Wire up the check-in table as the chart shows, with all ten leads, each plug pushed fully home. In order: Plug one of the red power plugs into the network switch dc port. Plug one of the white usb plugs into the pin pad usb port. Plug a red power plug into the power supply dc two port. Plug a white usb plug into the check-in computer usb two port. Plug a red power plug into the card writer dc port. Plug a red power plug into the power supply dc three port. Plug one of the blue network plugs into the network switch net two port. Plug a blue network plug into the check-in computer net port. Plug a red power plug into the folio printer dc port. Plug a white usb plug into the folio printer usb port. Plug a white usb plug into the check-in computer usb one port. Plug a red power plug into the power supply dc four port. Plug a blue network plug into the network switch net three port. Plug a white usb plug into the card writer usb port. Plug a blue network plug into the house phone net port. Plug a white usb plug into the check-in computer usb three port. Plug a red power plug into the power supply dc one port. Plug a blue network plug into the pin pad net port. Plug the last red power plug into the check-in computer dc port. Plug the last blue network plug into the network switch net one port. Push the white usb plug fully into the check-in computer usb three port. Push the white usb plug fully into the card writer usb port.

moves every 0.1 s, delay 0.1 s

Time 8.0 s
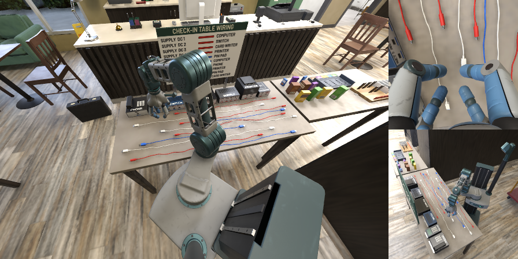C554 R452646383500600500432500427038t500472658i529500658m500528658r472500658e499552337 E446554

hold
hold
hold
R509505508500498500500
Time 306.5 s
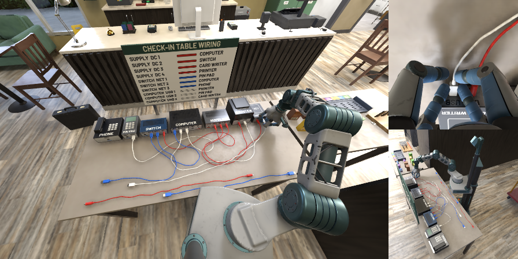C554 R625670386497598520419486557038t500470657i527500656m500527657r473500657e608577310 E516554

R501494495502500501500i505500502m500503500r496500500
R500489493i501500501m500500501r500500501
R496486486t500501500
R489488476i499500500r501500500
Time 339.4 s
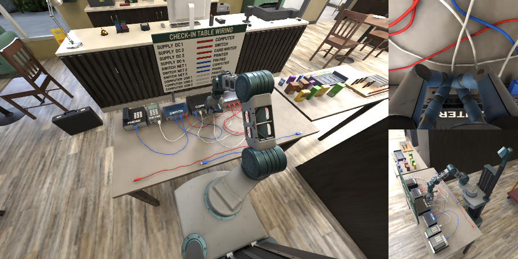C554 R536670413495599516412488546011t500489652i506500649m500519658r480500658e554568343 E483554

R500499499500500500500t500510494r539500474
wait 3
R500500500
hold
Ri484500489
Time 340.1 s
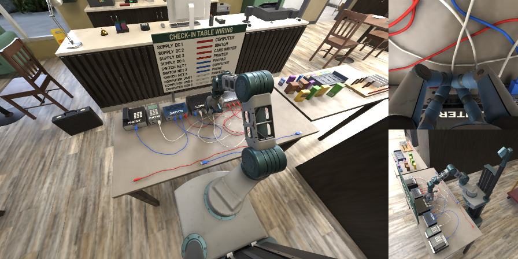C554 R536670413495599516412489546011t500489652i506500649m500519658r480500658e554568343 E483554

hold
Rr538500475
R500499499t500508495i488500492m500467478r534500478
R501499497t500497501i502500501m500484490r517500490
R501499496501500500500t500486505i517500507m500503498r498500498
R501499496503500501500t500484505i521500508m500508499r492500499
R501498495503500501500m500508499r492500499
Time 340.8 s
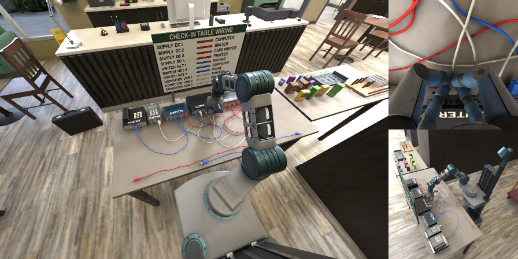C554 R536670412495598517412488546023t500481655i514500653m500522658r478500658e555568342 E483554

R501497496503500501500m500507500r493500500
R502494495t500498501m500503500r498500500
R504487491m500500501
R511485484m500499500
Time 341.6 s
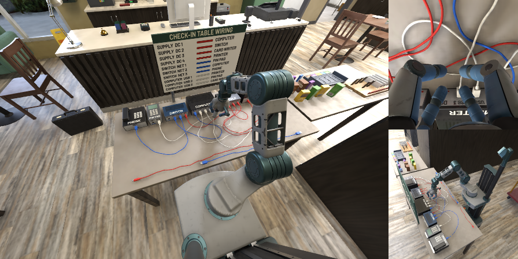C554 R547665400495598520416485552038t500472658i527500658m500528657r472500657e562559327 E483554

R544499468495530500500
R545499468495530500500
R546500469495529500500
R546500470496529501500
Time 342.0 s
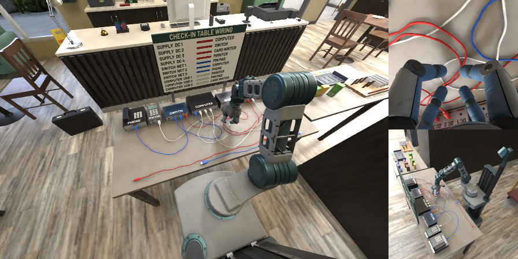C554 R566664386503599514446489583038t500472658i528500658m500528657r472500657e569555319 E483554

R546500471496530501500e518499482
R546499470496530502500
R546499470496529502500
R547499472496529503500
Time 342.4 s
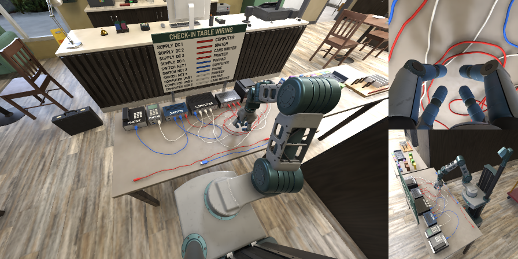C554 R585664373505600507487493599038t500472658i528500658m500528657r472500657e577554311 E483554

R546500472497529503500
R543500474497527503500
R539500476498524502500
R532500481498519502500
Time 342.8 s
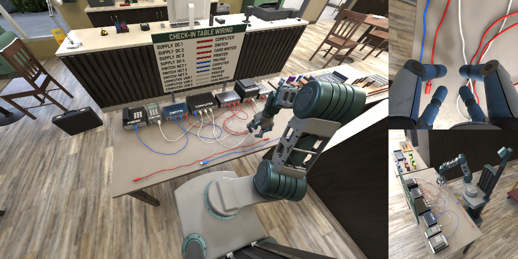C554 R606664360502600501532498595038t500472658i528500658m500528657r472500657e585554306 E483554

R524499486499514502500
R514499492499509501500
R506500497
hold
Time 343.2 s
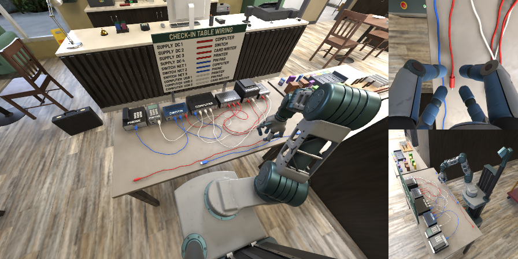C554 R613664356500600500545500589038t500472658i528500658m500528657r472500657e588555304 E483554

hold
R500501500
R502509501501500499500
R505517502
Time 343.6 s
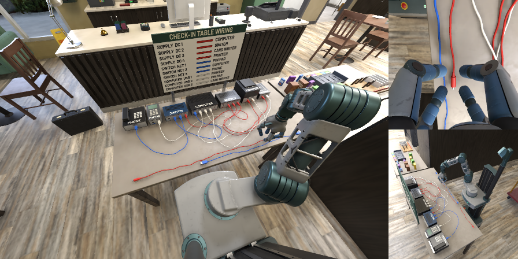C554 R614665356500600500545500589038t500472658i528500658m500528657r472500657e589555305 E483554

R505519501500501499500
R504517501
R501513501501500499500
R500510501
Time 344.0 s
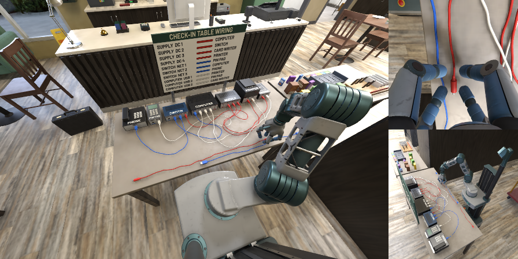C554 R615673356502600501546499589038t500472658i528500658m500528657r472500657e591558309 E483554

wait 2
R500500500
hold
Rm500494501r506500501
hold
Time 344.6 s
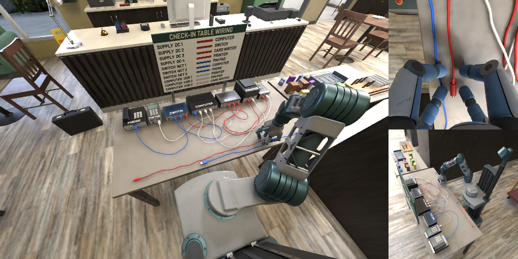C554 R615674356502600501546498589037t500472658i528500658m500527658r473500658e591558310 E483554

Rm500494501r506500501
Rm500494501r506500501
Rm500494500r506500500
Rm500494500r506500500
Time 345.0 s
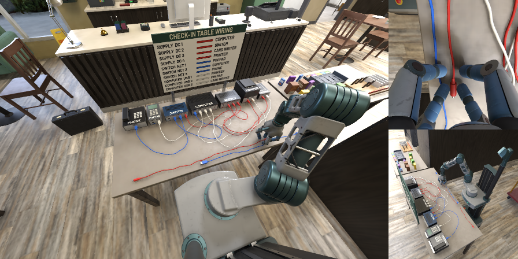C554 R615674356502600501546498589030t500472658i528500658m500521659r479500659e591558310 E483554

Rm500492499r507500499
Rm500492499r507500499
Rm500492498r507500499
Rm500490496r508500498
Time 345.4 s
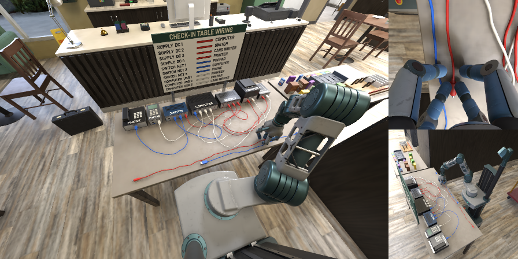C554 R615674356502600501546498589025t500472658i528500658m500516660r484500659e591558310 E483554

Rm500487494r510500497
Rm500487493r513500494
Rm500487494r513500494
R499500500m500487494
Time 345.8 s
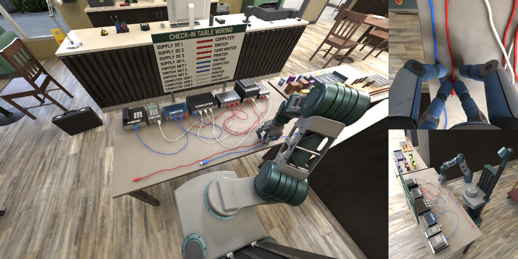C554 R615674356502600501546498589023t500472658i528500658m500514659r485500660e591558309 E483554

R499496500
R499492500
R499486500500498500500
R498481501500495500500
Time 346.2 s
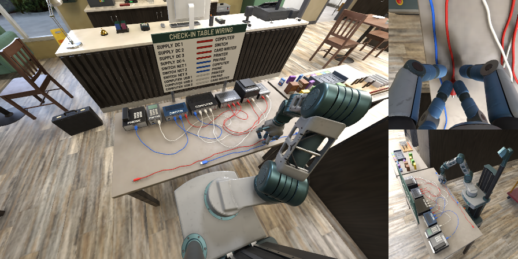C554 R615671356502600501546498589023t500472658i528500658m500513659r486500659e590557308 E483554

R495476505499490500500e494495489
R492473509499486501500
R486475513499482501500
R479479520499479501500
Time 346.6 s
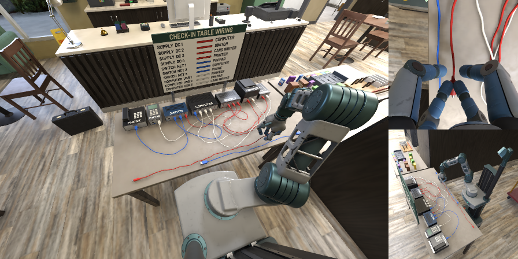C554 R611660360501600501527499596023t500472658i528500658m500513659r486500659e587555305 E483554

R471486528499476501500
R467493533499474501500
R465499535499472501500
R463501537499471501500
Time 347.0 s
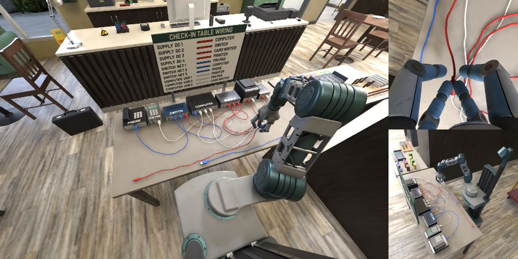C554 R600656371500600499494501600023t500472658i528500658m500513659r486500659e582556313 E483554

R463502538499471501500
R463504538499471501500
R464507538499471500500
R464509538499471500500
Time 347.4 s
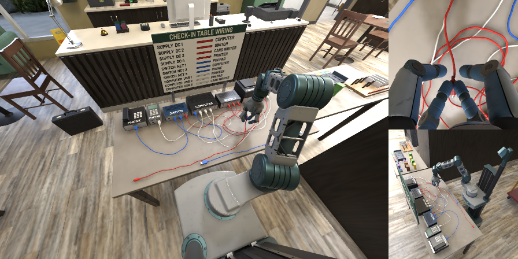C554 R585657387499600497453502588023t500472658i528500658m500513659r486500659e576560327 E483554

R465513537500472500500e483519534
R468516535500473500500e484523533
R473517532500475500500
R477516530500478500500
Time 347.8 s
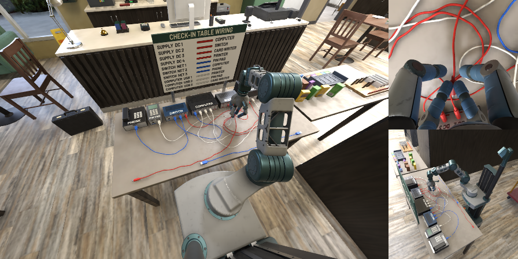C554 R571663403500600495421503562023t500472658i528500658m500513659r486500659e568569342 E483554

R484513528500486500500
R490510525500494500500
R495507519501498500500
R496505514
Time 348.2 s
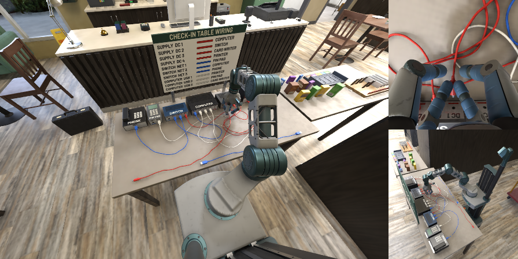C554 R564669414501600494411504546023t500472658i528500658m500513659r486500659e564576351 E483554

R498502507
R499501502
hold
hold
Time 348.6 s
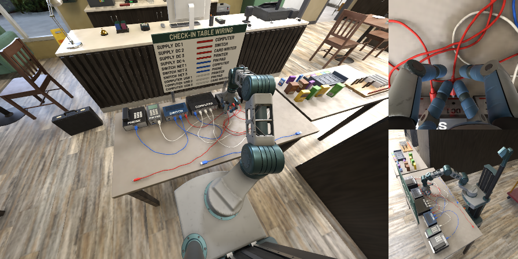C554 R564669416501600495411503546023t500472658i528500658m500513659r486500659e564577353 E483554

R499498503
R498498506500499500500
R498498506
R498499504
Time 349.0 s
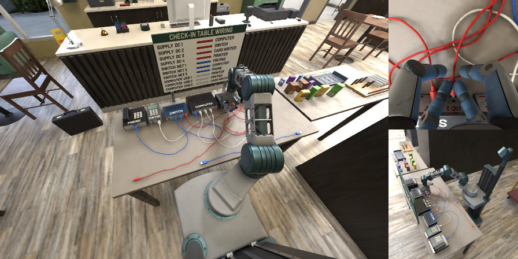C554 R563669418501600495411503546023t500472658i528500658m500513659r486500659e563578354 E483554

R499499504
R499500504
R499501503
R499500503
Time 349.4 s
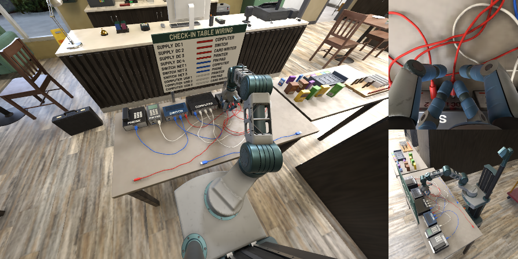C554 R563669420501600495411503546023t500472658i528500658m500513659r486500659e563579355 E483554

R499500503
R499500503
R499499503
R499499503
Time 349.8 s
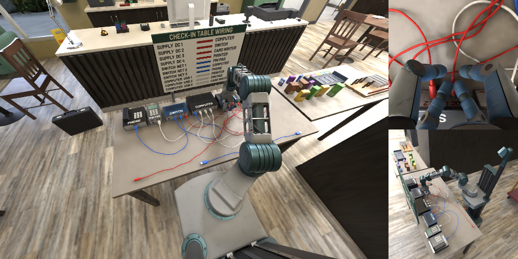C554 R562669420501600495411503546023t500472658i528500658m500513659r486500659e562579356 E483554

hold
hold
R499499502
hold
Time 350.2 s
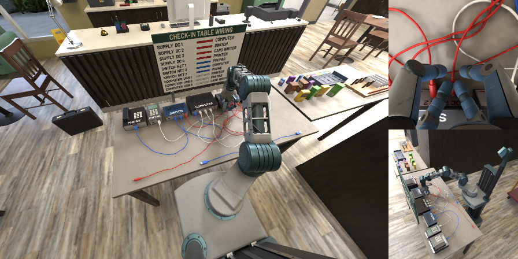C554 R562669421501600495411504546023t500472658i528500658m500513659r486500659e562580356 E483554

Rm500499499r502500499
Rr501500500
R499499501t500499500i501500500m500501500r499500500
R500500498t500497500i503500500m500503500r497500500
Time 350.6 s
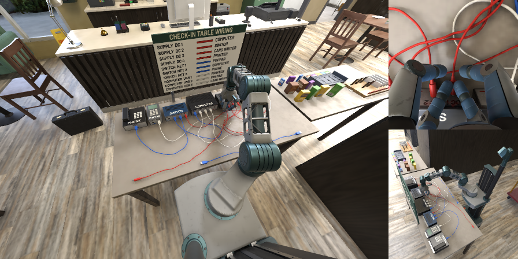C554 R562669421501600495411503546023t500472658i528500658m500514659r486500660e562579356 E483554

R502500495t500501500i499500500
R504501492499500500500t500504500i497500500
R504502490499500499500m500511499r489500499
R503504491497500499500m500510499r490500499
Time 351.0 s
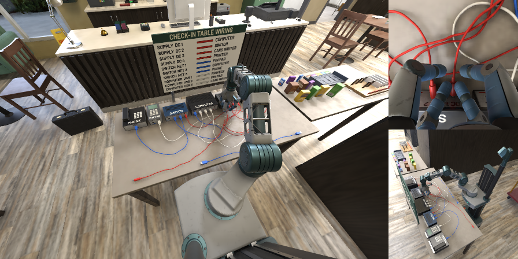C554 R563669418502600495411504546026t500474658i526500658m500518659r482500659e563578354 E483554

R501506494496500499500m500507499r493500499
R500508499495500498500r498500499
R500508500495500498500
R500505500r500500499
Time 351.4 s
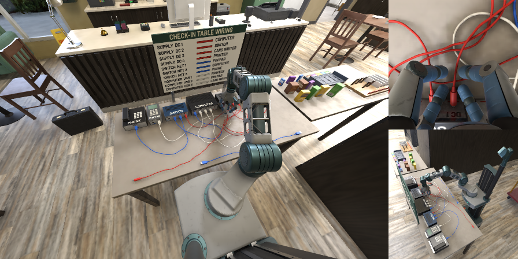C554 R564672417504599488411509545032t500475658i526500658m500525658r475500658e561581357 E483554

hold
R500500500
hold
hold
R500500500499500500500
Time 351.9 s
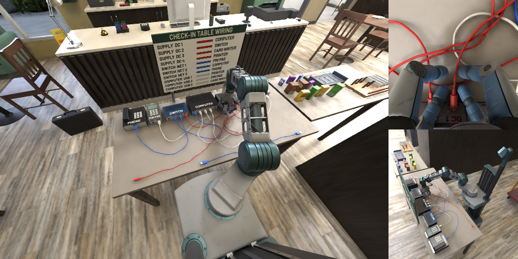C554 R564673417504599487411509545032t500475658i526500658m500525658r475500657e561581358 E483554

Rm500494501r506500501
hold
hold
Rm500494500r506500500
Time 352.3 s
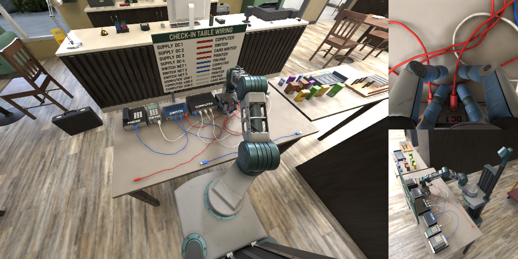C554 R564673416504599487411510545027t500475658i526500658m500521659r479500658e561582358 E483554

Rm500494500r506500500
Rm500493499r506500500
Rm500492498r506500499
Rr507500499
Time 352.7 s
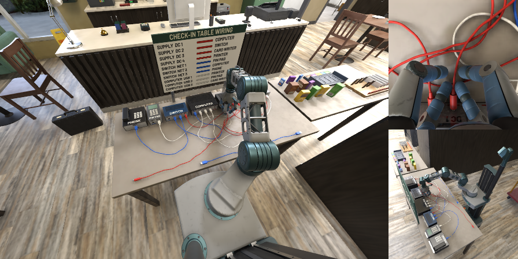C554 R564673417504599487411510545022t500475658i526500658m500515659r486500659e561582358 E483554

Rm500491497r507500499
Rm500490496r507500499
Rm500489496r509500497
Rm500487494r512500494
Rm500487493
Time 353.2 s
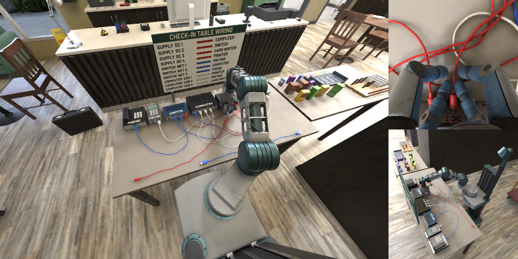C554 R564673417504599487411510545020t500475658i526500658m500514660r488500660e561582358 E483554

R500499500m500487493r510500494
R499497501
R499496502502500500500
R499497503505500501500
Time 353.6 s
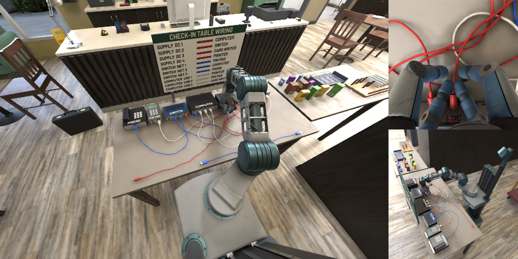C554 R564672417504599487411510545019t500475658i526500658m500512659r488500659e561581358 E483554

R499498504508500502500m500495497r504500497
R499498505510500503500m500492496r505500496
R497499506511499504500m500490495r506500496
R496499507510499504500m500487494r509500495
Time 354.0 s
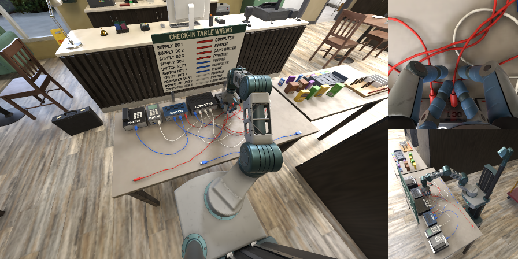C554 R564672418501600497411503546019t500475658i526500658m500513659r488500658e564577353 E483554

R495499509508499503500r510500495
R494499511r511500495
R494499511
R496499510
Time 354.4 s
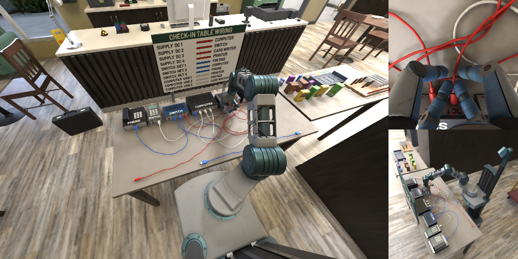C554 R563672419498600504411497546018t500475658i526500658m500511658r489500658e565576352 E483554

R496500509m500497498r503500499
R496501509502500500500m500496497r504500499
R497500506m500494496r506500498
R500498499m500494497r508500497e503501494
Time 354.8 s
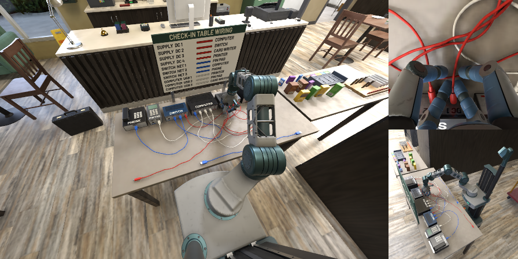C554 R563673420498600505411496546017t500475658i526500658m500510657r488500659e565577352 E483554

R501498496r510500495e503498493
R501498497m500492497r512500494e502499496
Re501499498
hold
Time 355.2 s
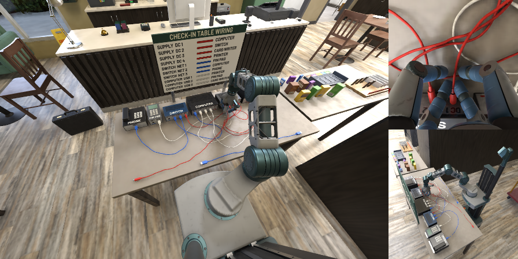C554 R563672418498600506411496546018t500475658i526500658m500511658r488500659e566576349 E483554

R501499498
Rt500497500i502500500m500519498r481500498
Rm500523498r478500497
Rt500498500i502500500m500524497r477500497
